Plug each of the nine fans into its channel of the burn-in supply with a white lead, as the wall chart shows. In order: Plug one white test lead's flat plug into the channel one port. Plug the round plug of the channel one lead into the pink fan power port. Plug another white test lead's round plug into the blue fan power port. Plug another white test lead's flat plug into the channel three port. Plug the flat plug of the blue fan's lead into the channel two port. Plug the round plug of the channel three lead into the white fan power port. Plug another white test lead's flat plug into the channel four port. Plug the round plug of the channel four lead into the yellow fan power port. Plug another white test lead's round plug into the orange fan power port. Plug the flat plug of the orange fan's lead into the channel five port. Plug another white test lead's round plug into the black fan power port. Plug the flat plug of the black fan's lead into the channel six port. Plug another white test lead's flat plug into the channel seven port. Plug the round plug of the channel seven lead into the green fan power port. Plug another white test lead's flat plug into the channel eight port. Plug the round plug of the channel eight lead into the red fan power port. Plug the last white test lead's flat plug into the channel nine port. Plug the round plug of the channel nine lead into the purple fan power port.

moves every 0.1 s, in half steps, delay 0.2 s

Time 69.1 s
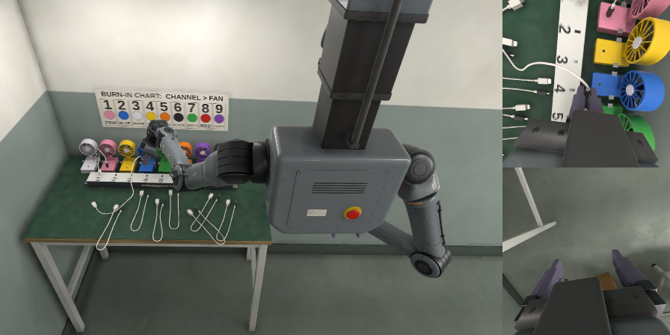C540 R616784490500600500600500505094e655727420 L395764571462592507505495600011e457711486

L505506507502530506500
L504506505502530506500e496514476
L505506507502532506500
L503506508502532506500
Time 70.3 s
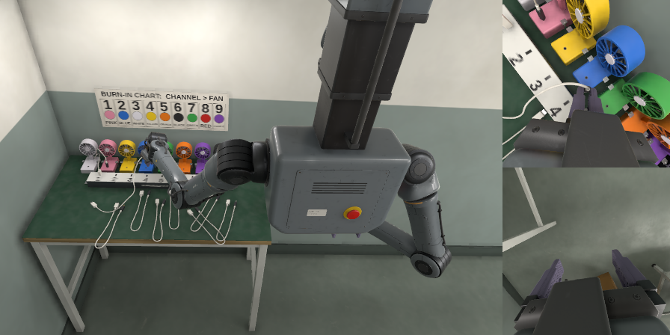C540 R616784490500600500600500505094e655727420 L397769576467586539572497569011e457719475

L490514514501522504500
L476518517501512502500
L466520518
L474512511
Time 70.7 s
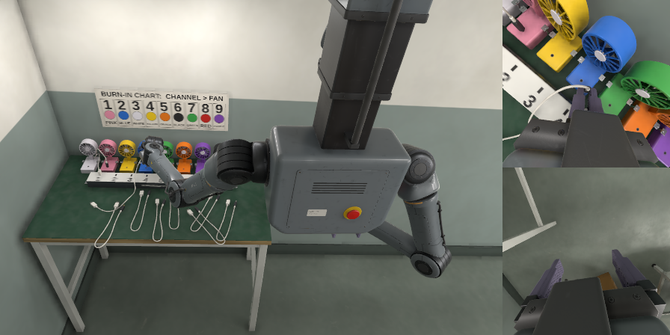C540 R616784490500600500600500505094e655727420 L396772578473585546585499552011e454717475

hold
hold
hold
hold
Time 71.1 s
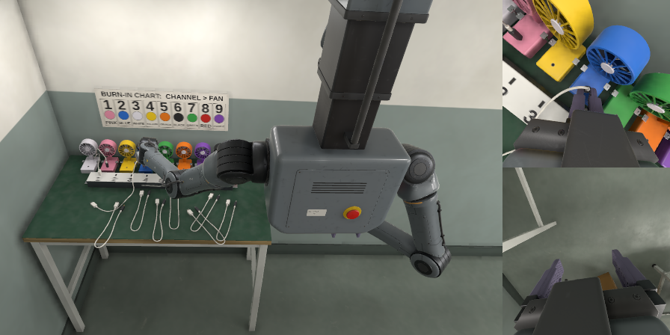C540 R615784490500600500600500505094e655727420 L391775581473584546586499551011e452712480

L498502501501500502500
L498508501
L499510498501502502500
L500508500
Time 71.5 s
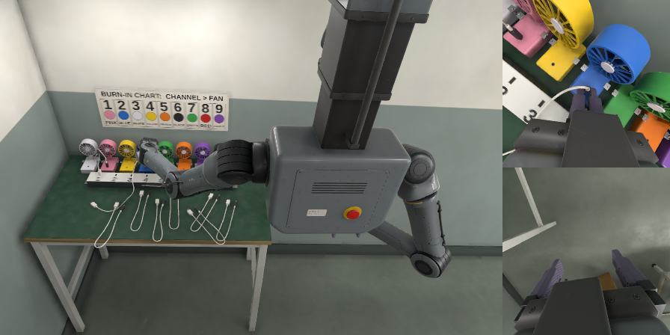C540 R616784490500600500600500505094e655727420 L392775581473584546586499551011e452712480

L500510500
L500510500
L500512500
L500514500
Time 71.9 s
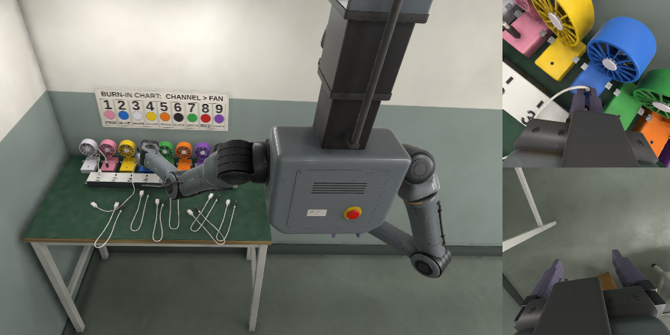C540 R616784490500600500600500505094e655726420 L392777581473584547587500550011e452712480

L498516501
L498518501
hold
hold
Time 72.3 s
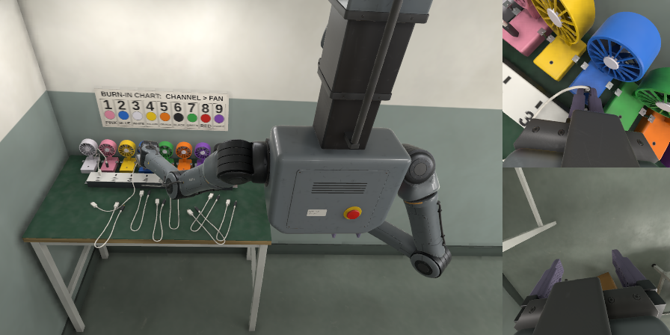C540 R616785490500600500600500505094e655727420 L392778581473584547587500550011e452712480

L498506501
L498502501
L498500501
L498496501
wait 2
L498496501500498500515
hold
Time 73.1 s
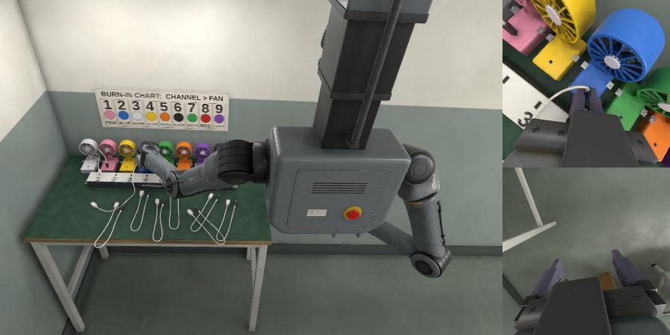C540 R616784490500600500600500505094e655727420 L392779581473584547587500550011e452712480

hold
hold
hold
L502502499
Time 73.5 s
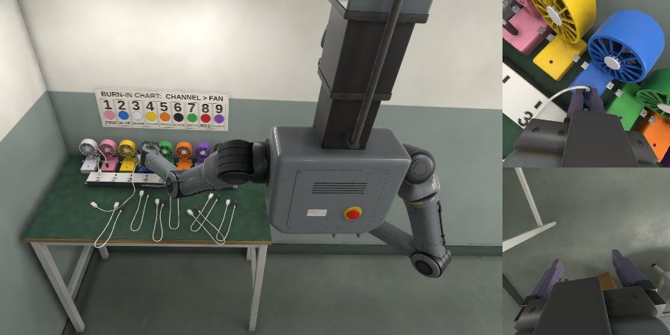C540 R616784490500600500600500505094e655727420 L391778581472584547586500551022e452712481

hold
hold
hold
L504476494
L509448490
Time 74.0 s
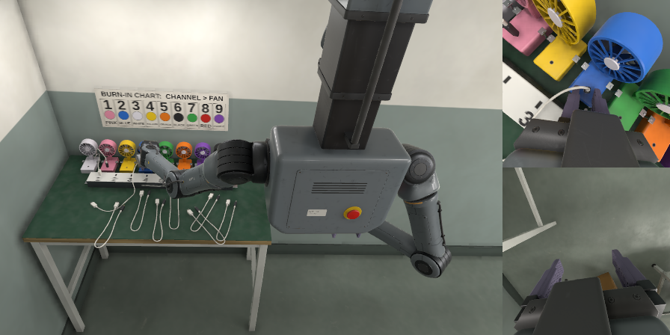C540 R616784490500600500600500505094e655727420 L391778581472584547586500551026e452712481

L511424483
L512412479
L509432478501496496500
L505464477503492490500
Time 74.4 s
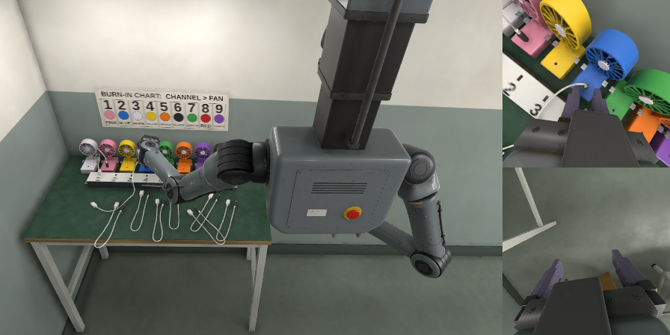C540 R616784490500600500600500505094e655727420 L393768579472584547586500551026e453715476

L505488477505486483500
L504498475505480479500
L503500478507476476500
L502502480507476476500
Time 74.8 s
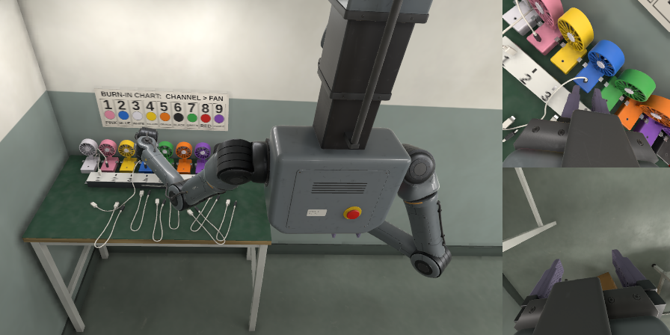C540 R616784490500600500600500505094e655727420 L395758573475585547582493556026e456719474

L502502480505478477500
L501500478505478477500
L499500479507476476500
L501502478507476476500
